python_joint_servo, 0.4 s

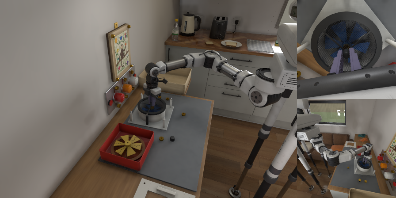R joints 44 98 -93 89 -83 87 -14, 803 1 101, 1 -1 -100, -86 52 -1, 16. Torso joints 588. Base. Camera 487 916 798, 29 -77 -57, -94 -34 0
arm.servo_j([0.774, 1.707, -1.617, 1.556, -1.443, 1.527, -0.250])
arm.gripper.move(0.016)
torso.move(0.588)
base.move(0.000, 0.000, 0.000)

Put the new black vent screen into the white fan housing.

arm.servo_j([0.774, 1.699, -1.625, 1.558, -1.450, 1.517, -0.249])
arm.gripper.move(0.000)
